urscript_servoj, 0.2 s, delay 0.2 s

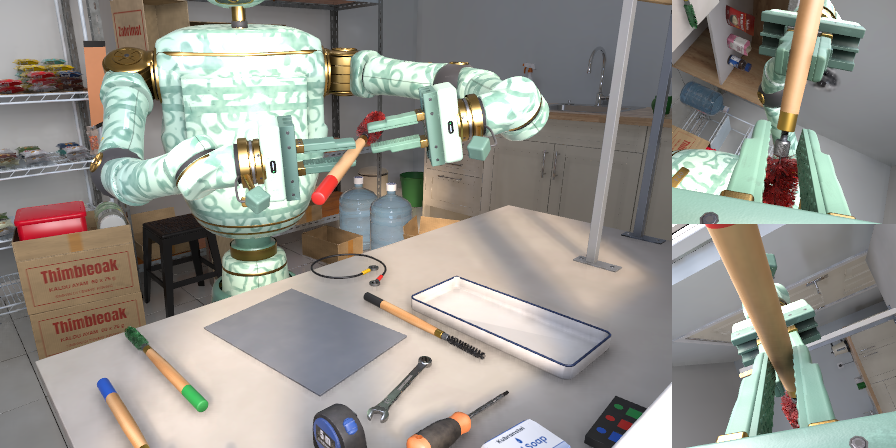R joints 64 5 -42 62 136 -60 44, 606 105 340, 9 99 6, -20 7 -98, 16. L joints 92 37 -88 52 -49 110 -31, 570 162 355, -27 -95 -18, 10 -22 97, 21. Torso joints 304. Base. Camera 1294 -78 462, -93 22 -31, 24 97 -2
servoj([1.1088, 0.0858, -0.7289, 1.0856, 2.3671, -1.0440, 0.7637]) # right
rq_move(219) # right
servoj([1.6130, 0.6382, -1.5281, 0.8991, -0.8561, 1.9129, -0.5357]) # left
rq_move(206) # left
set_torso([0.304])
set_base([0.000, 0.000, 0.0000])

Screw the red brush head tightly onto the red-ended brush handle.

servoj([1.1082, 0.0866, -0.7293, 1.0885, 2.3649, -1.0405, 0.7644]) # right
rq_move(255) # right
servoj([1.3829, 0.6615, -1.3846, 0.9524, -0.5420, 1.8116, -0.4393]) # left
rq_move(199) # left
set_base([0.000, 0.000, -0.0001])
